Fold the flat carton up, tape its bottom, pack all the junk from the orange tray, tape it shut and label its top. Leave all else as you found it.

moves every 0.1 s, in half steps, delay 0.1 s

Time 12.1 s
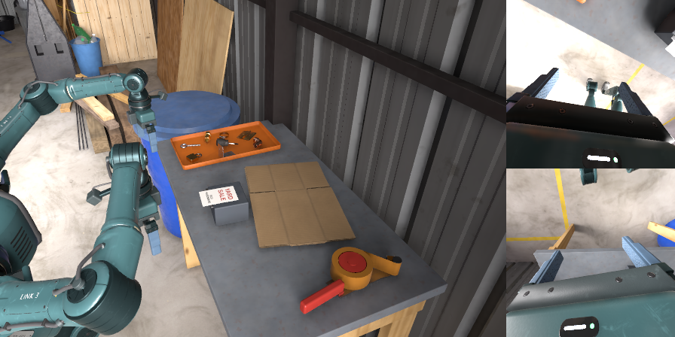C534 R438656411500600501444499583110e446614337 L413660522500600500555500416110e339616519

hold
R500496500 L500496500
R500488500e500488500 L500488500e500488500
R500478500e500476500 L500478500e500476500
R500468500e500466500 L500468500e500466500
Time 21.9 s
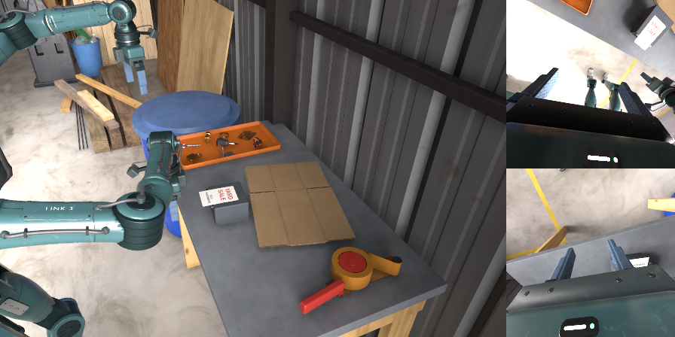C534 R445671452500600500468500595060e450613377 L413610522500600499555500416110e339566519

B525508492
B535511489
B543514487
B550516484
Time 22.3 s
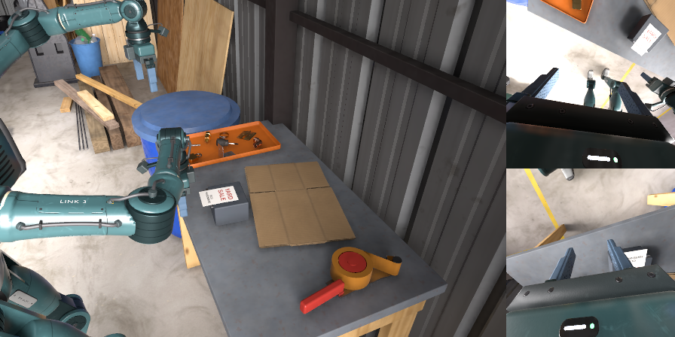C534 R452671457500600500470500595060e455613382 L422610528500600500553500415110e348566527

B557518482
B561519480
B564520479
B564520479
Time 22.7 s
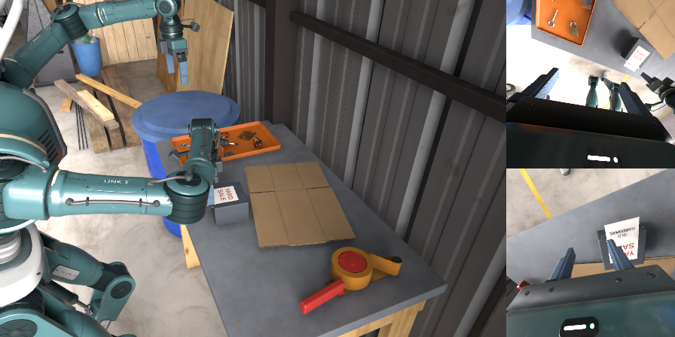C534 R471671470500600500475500597060e470613395 L445610543500600500548500412110e370566545

B564520479
B563520479
B559518481
B555517483
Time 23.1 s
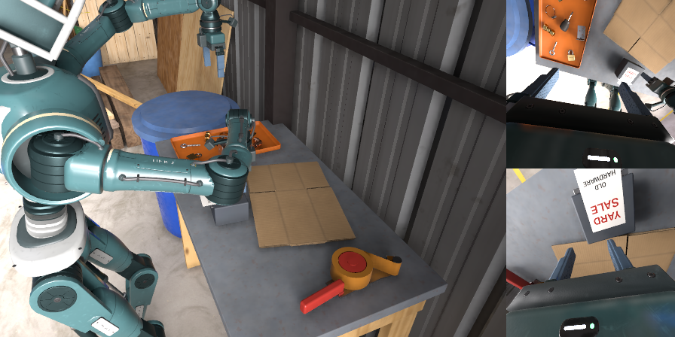C534 R494671483500600500481500598060e488613408 L472610558499600499543500410110e398566565

B547515485
B539513487
B531510489
B522507493
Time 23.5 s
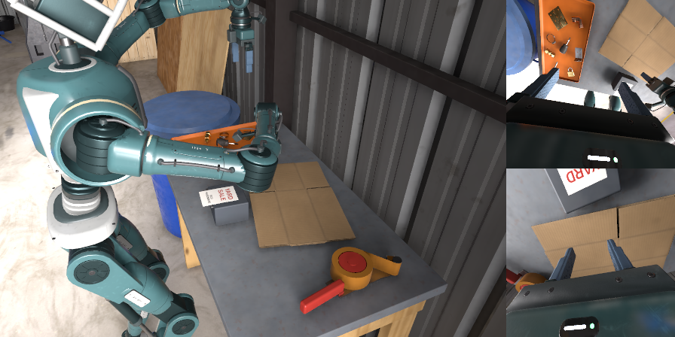C534 R512671493500600500486500599060e503613418 L494610568499600499538500408110e420566579

B512504496
hold
hold
hold
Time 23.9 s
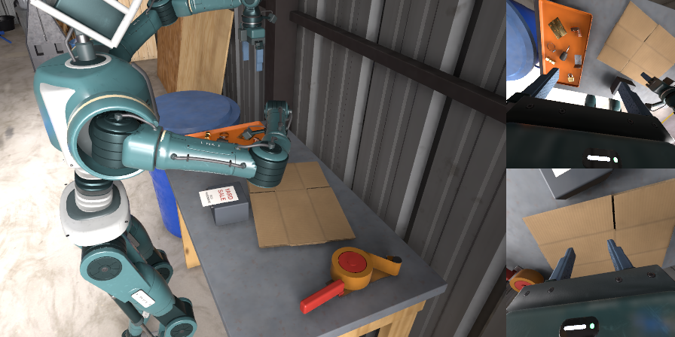C534 R518671495500600500487500599060e507613421 L501610571499600499537500407110e427566583

hold
hold
hold
hold
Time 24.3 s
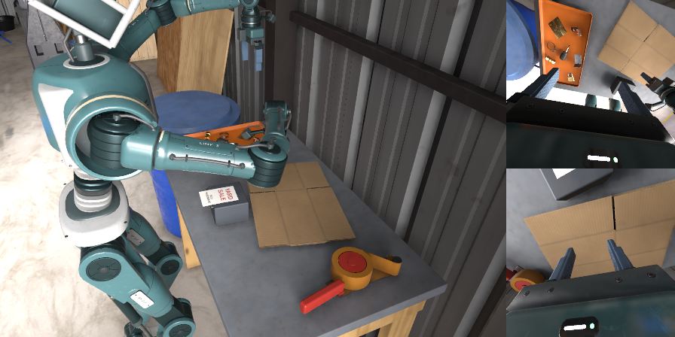C534 R517671495500600500487500599060e507613421 L500610571499600500537500407110e426566583

R499558501
R497614503
R494636503500502500500
R494620503e478552517
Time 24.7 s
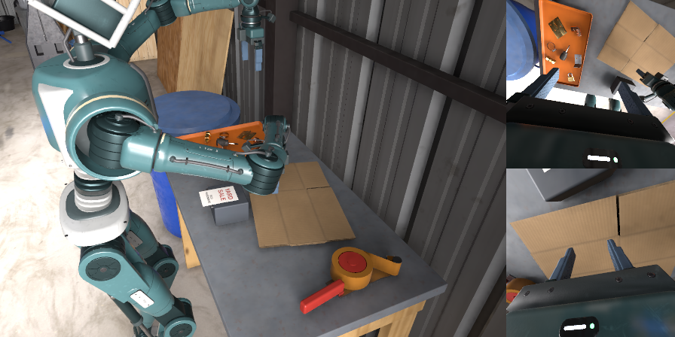C534 R517687496500600500488500599060e505619422 L500610571499600500537500407110e427566583

R496586501e484534515
R497552500
R500524500
hold
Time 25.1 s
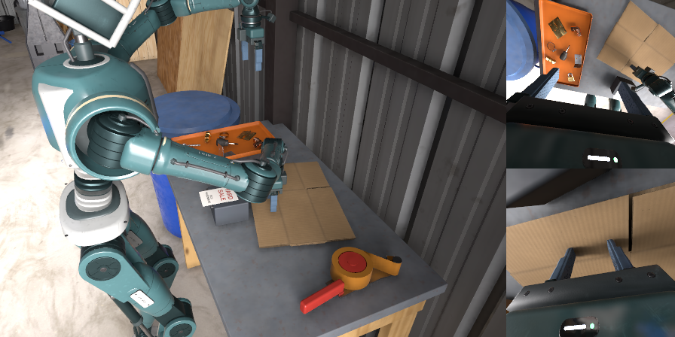C534 R516702496500600500488500599060e501627425 L500610571500600500537500407110e427566583

hold
hold
R499508499500498500500
R499506496500494500500
R500506489499484501500
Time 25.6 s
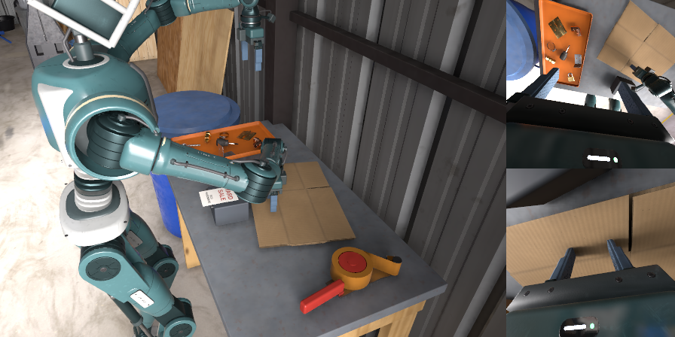C534 R516702496501600500488500599060e501627425 L500610571500600500537500407110e427566583

R501506480499474501500
R501506472500466500500
R503506470500466500500
R502506479499478501500
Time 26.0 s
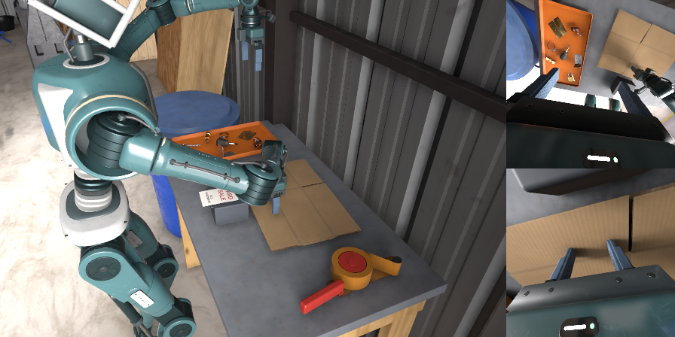C534 R517702492501600501468500595060e502626422 L500610571500600500537500407110e427566583

hold
hold
hold
R509456486503502500470 L503512494497500497460
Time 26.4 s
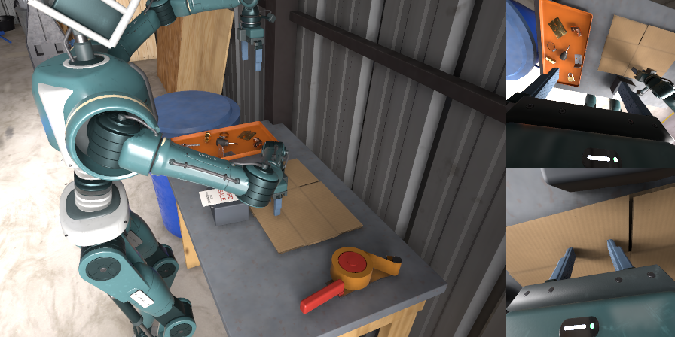C534 R517702491501600501462500592060e502626420 L500610571500600500537500407110e427566583

R521408473507502499500e521452446 L506530492495500491460
R545390454511502498500e519442423 L508554485493498490460
R560398435514500498500e510448413 L511576479493498490460
R567406425513500499500e500452411 L512588475493498490460
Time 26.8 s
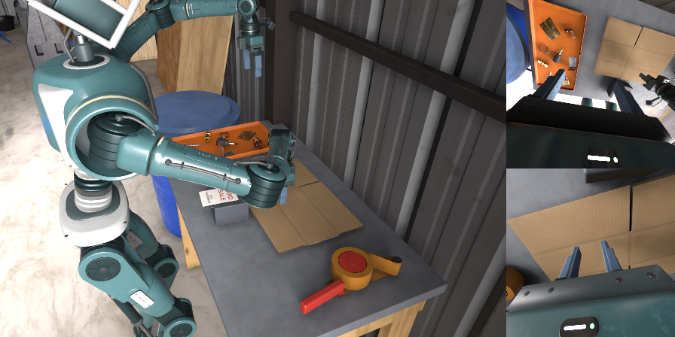C534 R523685484502600507463495593033e505618410 L501618568505600496538494408085e425569585

R568408424510500499500e495454421 L512590475493500490460
R567410425510502499500e490460430 L511588476493500490460
R567410425511502498500e487460436 L511588476493498490460
R568410427514500498500 L512588475493498487460
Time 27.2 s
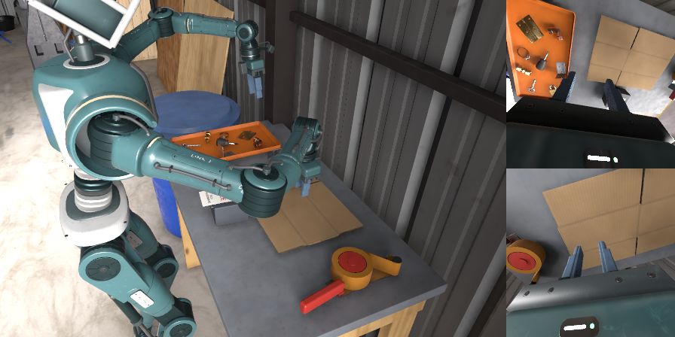C534 R538665467503599516463487592030e504609393 L504638563513599491537487408049e424577588

R562416432516500496500 L512582478491498484460
R540448458511502498500 L508550485493500490464
R513482485 L503516494496500496500
R500500500500500500500
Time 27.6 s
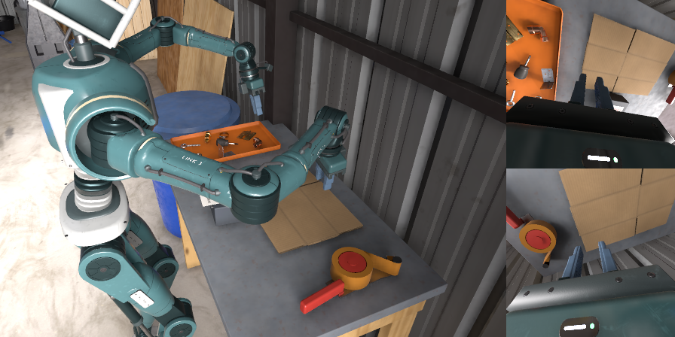C534 R548651456505597525463479590030e501603382 L506651559520597486537479409013e424585590

hold
R500502500
hold
R500502500
R500502500
hold
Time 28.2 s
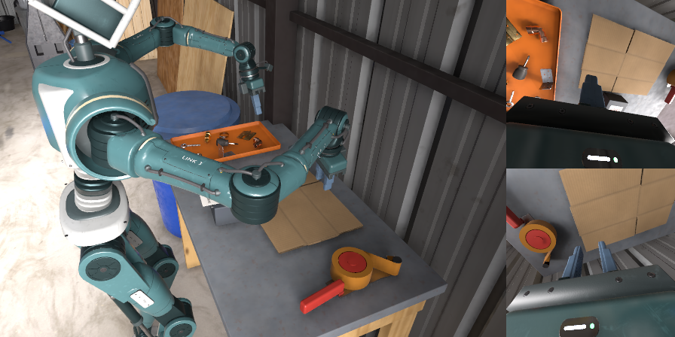C534 R548651456505597525463479590030e501603382 L506651559521597486537479410000e424585590

hold
R500502500 L500502500
R500510500e500508500 L500510500e501504499
R500524500e500522500 L500524500e501518499
R500538500e500536500 L500538500e501534499
R500550500e500546500 L500552500e501548499
